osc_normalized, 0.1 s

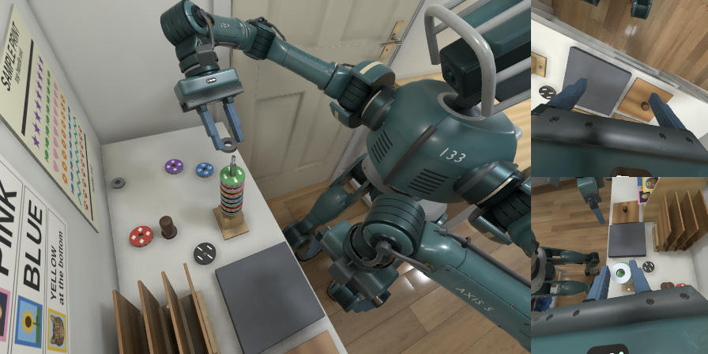R 481 -217 292, 1 71 -71, 100 -2 -1, 35. L 435 84 167, 0 0 -100, 0 100 0, 110. Base. Camera 680 88 637, -46 -44 -77, -79 60 13

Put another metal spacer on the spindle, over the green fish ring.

[-0.004, 0.027, -0.012, 0.000, 0.000, 0.000, 0.54, 0.000, 0.000, 0.000, 0.000, 0.000, 0.000, -1.00, 0.000, 0.000, 0.000]
